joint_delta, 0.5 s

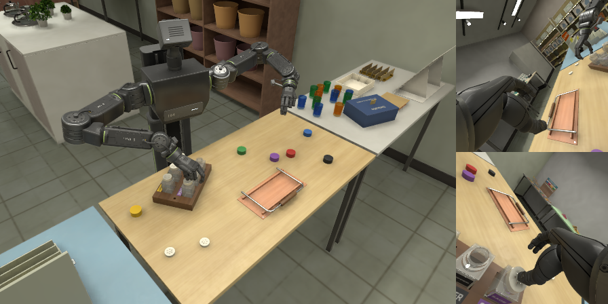R joints 100 58 -108 126 60 -40 41, 477 -113 121, 11 10 -99, 74 66 15, 46, tips 12 10 105, 20 68 106, 5 68 105, -8 34 55, -18 32 50. L joints 70 113 -68 122 149 -36 -56, 401 358 252, 38 -33 -86, -66 55 -50, 49, tips 13 -8 105, 20 -70 105, 5 -70 105, -8 -34 55, -17 -32 50. Torso joints 654. Base. Camera 1330 -464 970, -68 40 -61, 49 87 2

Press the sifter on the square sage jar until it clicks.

R476497496491469514511499t500501500i500500500m500500500r500500500l500500500 L497495503497497501504499t500501500i500500500m500499500l500500500 B500500500
